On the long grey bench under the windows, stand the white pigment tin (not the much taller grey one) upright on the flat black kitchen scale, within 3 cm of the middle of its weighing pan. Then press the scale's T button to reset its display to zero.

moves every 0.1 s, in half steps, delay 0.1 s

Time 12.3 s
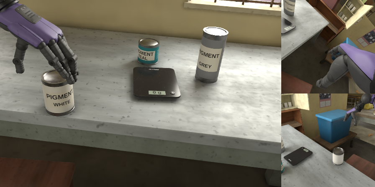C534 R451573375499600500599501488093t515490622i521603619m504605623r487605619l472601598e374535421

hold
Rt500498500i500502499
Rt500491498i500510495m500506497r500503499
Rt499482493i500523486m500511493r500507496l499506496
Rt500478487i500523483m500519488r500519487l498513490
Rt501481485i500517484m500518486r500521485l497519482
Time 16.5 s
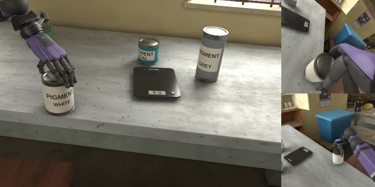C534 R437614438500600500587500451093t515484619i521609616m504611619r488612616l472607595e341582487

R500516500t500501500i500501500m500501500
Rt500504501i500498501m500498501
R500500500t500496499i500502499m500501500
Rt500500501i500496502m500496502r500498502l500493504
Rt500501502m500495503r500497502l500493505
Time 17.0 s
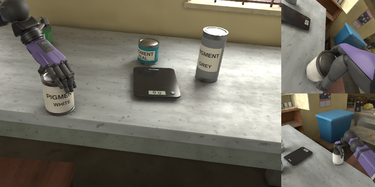C534 R437617438500600500587500451093t515488620i521607617m504610620r488611616l472607595e340583487

Rt500503502i500496502r500496502
Rt500504502i500499501m500495502r500494502l500498501
Rt500504501i500501500m500495501l500499501
Rm500495500r500497501l500497502
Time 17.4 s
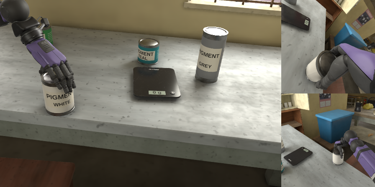C534 R437617437500600500587500451093t515489622i521605618m504605623r488607618l472600599e340583487

Rt500503500r500494500
Rm500497500l501496502
Rt500505500m500496500r500495500l501496502
Rt501500500m500496500r500495500
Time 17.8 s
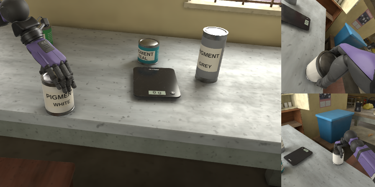C534 R437617437500600500587500451093t515493622i521607618m504600623r488600619l472597601e340583487

Rt500499500m500496500r500494500l500496502
Rm500496500l500496502
Rt500517502i500491503m500498500r500501500l500502499
Rt501534500i500483504m500494500
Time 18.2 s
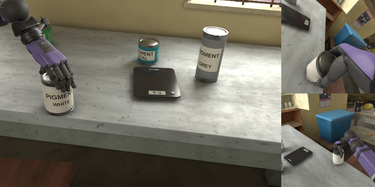C534 R437617437500600500587500451093t515492622i521606618m504596623r488594619l472592603e340583487

Rt503547496i499477505m500489500
Rm500487500
hold
hold
R506480502497496500500
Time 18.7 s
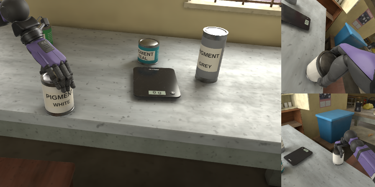C534 R437617438500600500587500451088t514497623i521603619m504596623r488596619l472595602e340582487

R512460508496492502500
R535440517497490500500
R555434529500488497500
R577450543503486497500
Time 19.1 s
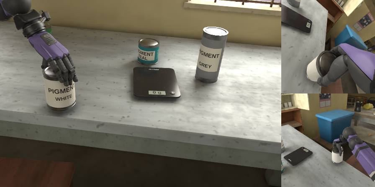C534 R440611439498600499589501455088t515497623i521603619m504596623r488596619l472595602e343582486

R586474550503486500500
R594488557503486500500
R594492557503486497500
R593494554503486497500
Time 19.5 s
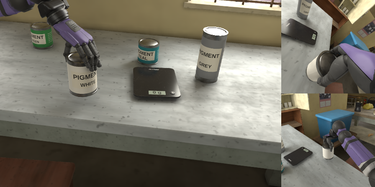C534 R457604450499600500594501465088t515497623i521604619m504596623r488596619l472595602e357580483

R593496554501486498500
R595494555501488498500
R594494557501488498500
R593494554501488498500
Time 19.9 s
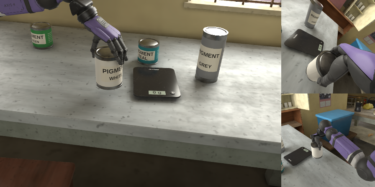C534 R477605462500600502597500474088t515497623i521604619m504596623r488596619l472595602e371574483

R593494554501488498500
R593494554500488500500
R593494554498488499500
R592496553498488499500
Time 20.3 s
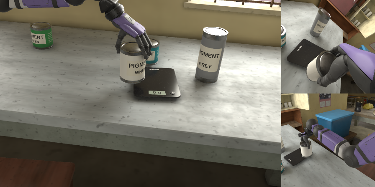C534 R497605474499600502599501484088t515497623i521604619m504596623r488596619l472595602e388565484

R586502548498488499500t501543495i499479504m501486500
R567510536498490499500
R544514525497492497500
R519510511
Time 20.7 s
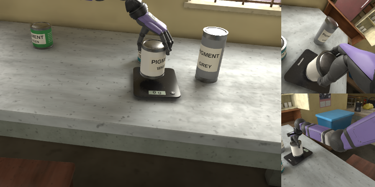C534 R515606484499600501600501492087t515497623i521603619m504597623r488596619l472595602e404550487

R509500502
hold
hold
R501494498
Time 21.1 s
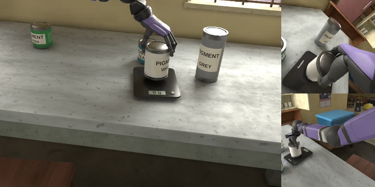C534 R517608486500600500600500494087t514497623i521602619m504597623r488596619l472595602e407547488

hold
R501502498500498500500
R502514501
R502520501500498500500t503543495i499482504
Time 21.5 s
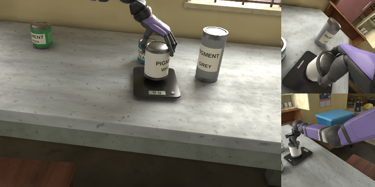C534 R517609485500600500600500495087t514497623i521602619m504597623r488596619l472595602e407547487

R500516503
R501510498t501522500i499491502m500493500
R501504498t499500500i500498501m500499500
Rt499498500i500500499m500501500r500502500l500501499
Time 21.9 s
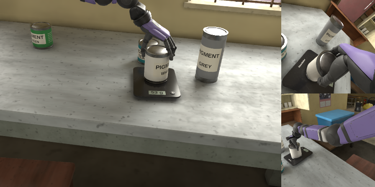C534 R517612486500600500600500495088t515497623i521604619m504597623r488596619l472595602e407546487

Rt499497500i500502499m500503500r500503500l500502499
Rt500498500i500502498m500504500r500505500l500503498
Rt500493497i500507495m500512497r500512498l500509495
Rt498490495i499507494m500513495r500514496
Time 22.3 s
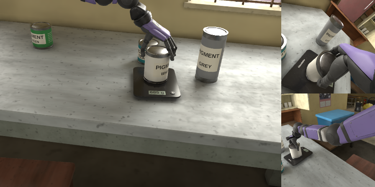C534 R517613486500600500600500495093t514493622i522607618m504600623r488600619l472597601e408546487

Rt499491496r500511496
Rt501494498i500501500r500505497l500504497
Ri500498502l500504497
Rl499504497
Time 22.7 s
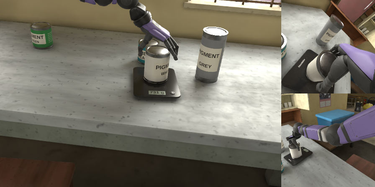C534 R517613486500600500600500495093t513483618i521613612m504612618r488613615l472605596e407546487

hold
hold
R500476500
R500450497
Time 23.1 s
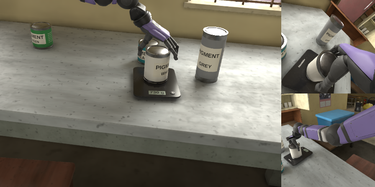C534 R517613486500600500600500495093t515482618i521611614m504613618r487613615l471609593e407546487

R500436482
R497438461
R496458434500498500500
R494484418
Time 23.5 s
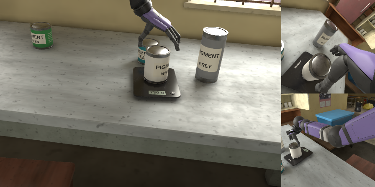C534 R517601481500600500600500495093t515482618i521611615m504613618r488613615l471609593e406548485

R495498411500498500500
R497500418500496500500
R498500429
R496500446
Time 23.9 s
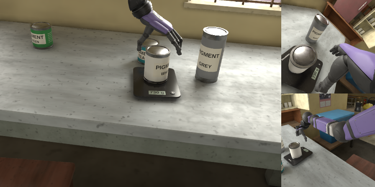C534 R516599464500600500600500498093t515482618i521611615m504613618r488613615l471609593e406545475

R498500472
R499500492
hold
hold
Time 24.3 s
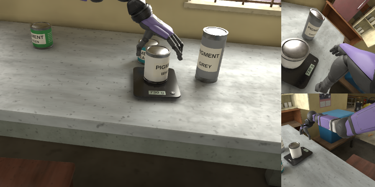C534 R515599456500600500600500498093t515482618i521611615m504613618r488613615l471609593e407543470

hold
Rt517508503i501505498m500503500
Rt547537501i502511495m500509497r499506497l499501499
Rt561568486i504522485m500523491r498514492l497502498
Rt545591465i505523481m500531483r496518488l492509491
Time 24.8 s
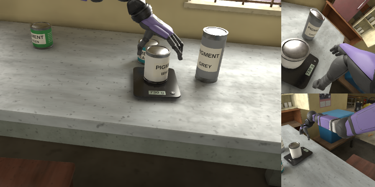C534 R515599457500600500600500498093t533490621i522616613m504616618r487614614l471609593e407544471

Rt503590454m500524485r496519485l491510489
Rt479563465r497513488l492508491
Rt480530484i501504496m500506493r499508492l496502497
Rt490506499i501498502m500497503r499504496
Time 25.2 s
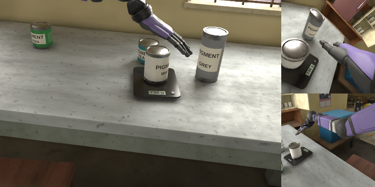C534 R515599457500600500600500498034t571592579i527638594m504645602r483636599l462619583e407544471

Rt493493511i502492508m500458523r501481514l500493507
Rt487486516i502480517m501405512r504430521l505462520
Rt478481516i501476518m501392476r508396490l514426508
Rt479485509i501481513m501422454r508409461l519420479
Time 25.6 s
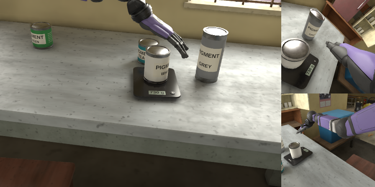C534 R515599457500600500600500498009t555595585i528631602m504607622r484617612l462610592e407544471

Rt484493502l510444466
Rt493496501i500495503m500494486l507479473
Rt498497502m500498493r500497491l506497490
Rr500499494l503499494
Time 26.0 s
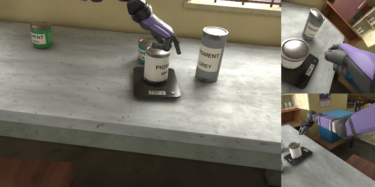C534 R515599457500600500600500498000t533581594i529612615m505530578r492527575l479529571e407544471

R500508500t500498501l502499494e501506498
R500520500t500499499l501500496e501518498
R498534499t499499499l501500498e501530498
R500546500e501536498
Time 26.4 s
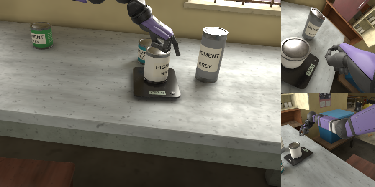C534 R515601457500600500600500498000t533579595i529611616m505529575r492526569l481528565e407545470

R500548500e501538498
R499540502e501538498
R500534500e501536498
R500534500e501536498
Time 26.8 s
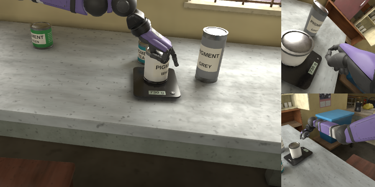C534 R515610457500600500600500498000t533578594i529611616m505529574r492526569l481528565e407553471

R500536500e501536498
R500536500e501536498
R500534500e501536498
R500534500e501536498
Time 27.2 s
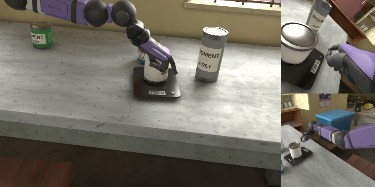C534 R515618457500600500600500498000t533578594i529611616m505529574r492526569l481528565e407561471

R500536500e501536498
R500538500e501536498
R500534500e501536498
R500534500e501536498
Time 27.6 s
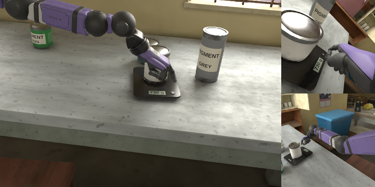C534 R515626457500600500600500498000t533578594i529611616m505529574r492526569l481528565e407569471

R500528500e501536498
R500518500e501532498
hold
hold
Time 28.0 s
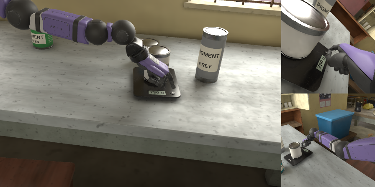C534 R515632457500600500600500498000t533578594i529611616m505529574r492526569l481528565e407576470

R500500500500498500500
hold
hold
R502514501
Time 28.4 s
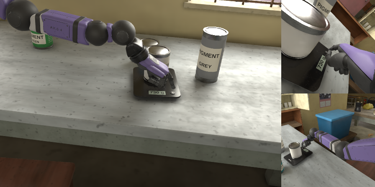C534 R515632457500600500600500499000t533578594i529611616m505529574r492526569l481528565e407576470

R500528503
R500532503
R500528500
R500516500
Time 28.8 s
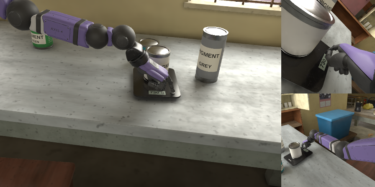C534 R515637457500600500600500499000t533578594i529611616m505529574r492526569l481528565e407576471

hold
hold
R497510500
hold
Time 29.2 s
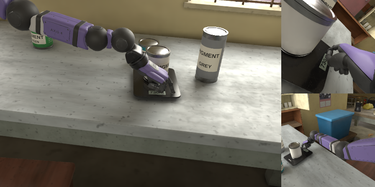C534 R516637457502600500600498499000t533578594i529610616m505529574r492526569l481528565e407576471

R497504500
R497482500
R497454500i499501499
R498424496
R496408489i500499500
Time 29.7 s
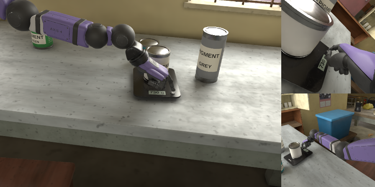C534 R515633457501600500600499499000t533578594i529611616m505529574r492526569l481528565e407577470

R497406482i500499500
R496410478
R497422479
R496442483
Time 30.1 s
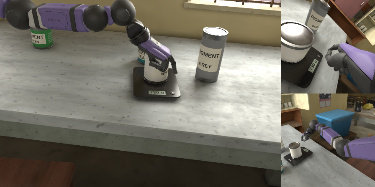C534 R515613454501600500600499499000t533578594i529610615m505529574r492526569l481528565e408574467

R497468492
R498490496
hold
hold
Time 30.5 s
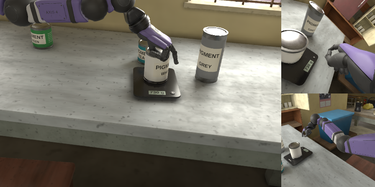C534 R514605451500600500600500499000t532578594i529610615m505529574r492526569l481528565e409570464

hold
hold
hold
hold
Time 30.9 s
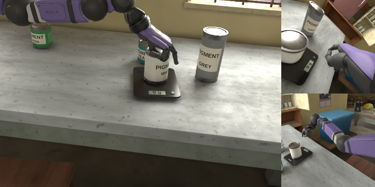C534 R514605451500600500600500499000t532578594i529610615m505529574r492526569l481528565e409570464

hold
hold
hold
hold
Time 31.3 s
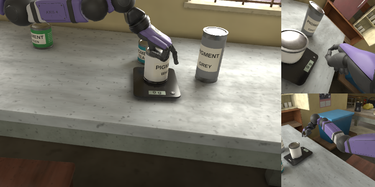C534 R514605451500600500600500499000t532578594i529610615m505529574r492526569l481528565e409570464

done
